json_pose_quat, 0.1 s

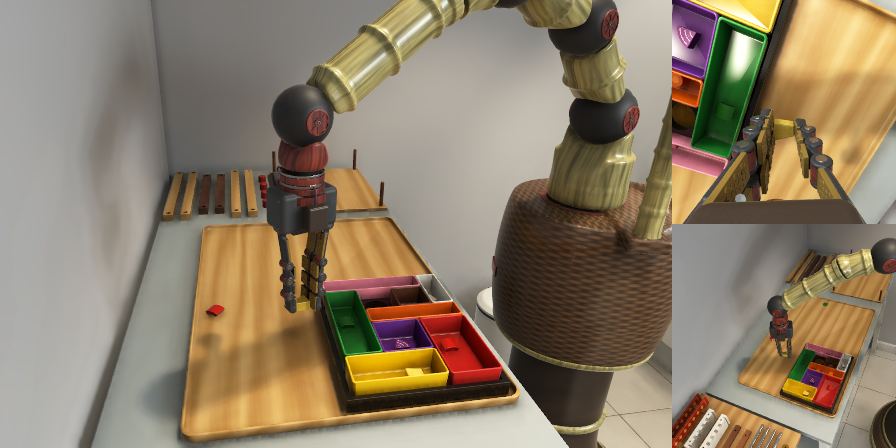R 572 485 960, 1 0 -100, 73 68 0, 23. Base. Camera 423 1164 1379, 13 -91 -39, -99 -15 3
{"arm": {"position": [0.572, 0.485, 0.960], "rotation": [0.005, 0.400, 0.916, 0.000], "gripper": 0.023}, "base": [0.000, 0.000, 0.000]}

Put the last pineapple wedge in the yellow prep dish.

{"arm": {"position": [0.517, 0.520, 0.959], "rotation": [-0.001, 0.490, 0.872, -0.002], "gripper": 0.021}}
